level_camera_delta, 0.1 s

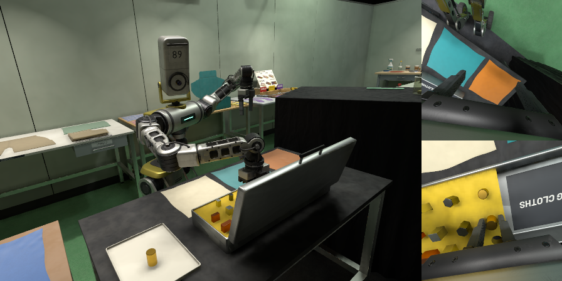R 133 487 801, 0 100 0, 81 0 59, 29. L 180 275 1342, 0 100 0, 53 0 85, 110. Base. Camera 557, -2 31 95, 100 6 0

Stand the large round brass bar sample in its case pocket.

R500497499 B500500500
